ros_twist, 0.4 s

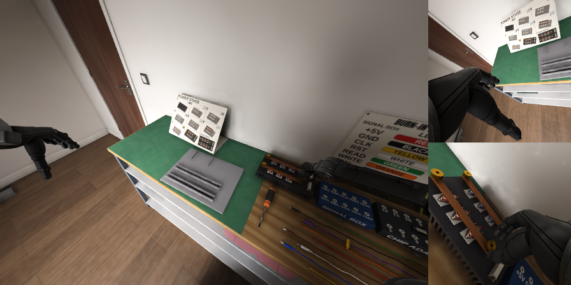R 487 -480 100, 0 0 -100, 91 -41 0, 26, tips 13 20 104, 20 59 105, 5 59 105, -9 34 56, -18 33 50. L 425 331 404, 0 0 -100, -100 0 0, 81, tips 13 10 103, 18 -89 104, 3 -90 105, -11 -90 102, -24 -88 86. Base. Camera 136 -11 664, 75 -10 -65, -13 -99 0

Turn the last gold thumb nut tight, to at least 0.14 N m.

right_twist: {linear: {x: 0.001, y: -0.001, z: -0.037}, angular: {x: 0.00, y: 0.00, z: 0.00}}
right_gripper: {position: 0.025}
right_thumb: {thumb_x: -0.003, thumb_y: -0.013, thumb_z: 0.002}
right_index: {index_x: 0.000, index_y: 0.005, index_z: 0.003}
right_middle: {middle_x: 0.000, middle_y: 0.002, middle_z: 0.001}
right_ring: {ring_x: 0.000, ring_y: 0.000, ring_z: 0.000}
right_little: {little_x: -0.001, little_y: -0.001, little_z: 0.002}
left_twist: {linear: {x: 0.000, y: 0.000, z: 0.000}, angular: {x: 0.00, y: 0.00, z: 0.00}}
left_gripper: {position: 0.081}
left_thumb: {thumb_x: 0.000, thumb_y: 0.000, thumb_z: 0.000}
left_index: {index_x: 0.000, index_y: 0.000, index_z: 0.000}
left_middle: {middle_x: 0.000, middle_y: 0.000, middle_z: 0.000}
left_ring: {ring_x: 0.000, ring_y: 0.000, ring_z: 0.000}
left_little: {little_x: 0.000, little_y: 0.000, little_z: 0.000}
cmd_vel: {linear: {x: 0.000, y: 0.000}, angular: {z: 0.000}}
